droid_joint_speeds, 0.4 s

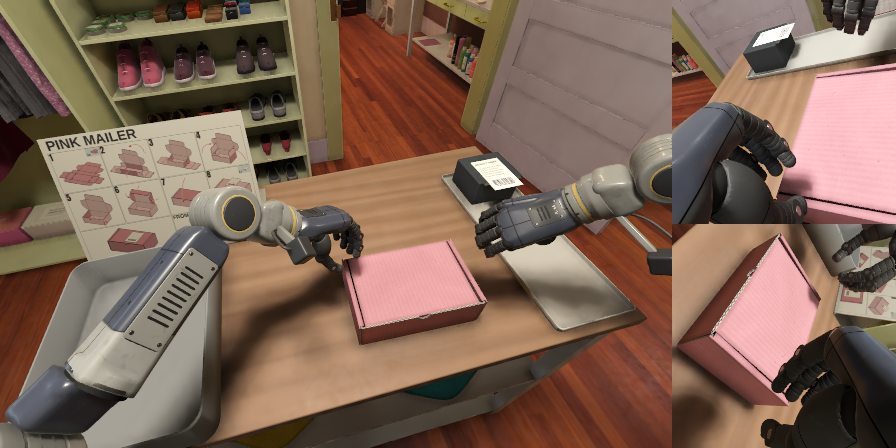R joints 63 94 -85 113 104 -55 -48, 443 -145 139, 36 -6 -93, 5 100 -5, 24, tips 15 27 125, 21 66 125, 4 66 125, -13 67 121, -28 69 109. L joints 59 82 -80 97 110 -61 -19, 476 131 144, -10 -26 -96, -57 81 -15, 26, tips 15 -27 124, 21 -67 125, 4 -67 125, -13 -68 121, -28 -70 109. Torso joints 509. Base. Camera 154 183 584, 68 -8 -73, -18 -98 -5

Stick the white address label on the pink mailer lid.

[-0.11, 0.13, -0.14, -0.14, -0.30, -0.17, -0.83, 0.75, 0.000, 0.000, 0.000, 0.000, 0.000, 0.000, 0.000, 0.000, 0.000, 0.000, 0.000, 0.000, 0.000, 0.000, 0.000, -0.28, 0.13, 0.06, -0.21, 0.02, -0.28, -0.47, 0.73, 0.000, 0.000, 0.000, 0.000, 0.000, 0.000, 0.000, 0.000, 0.000, 0.000, 0.000, 0.000, 0.000, 0.000, 0.000, 0.005, 0.000, 0.000, 0.000]
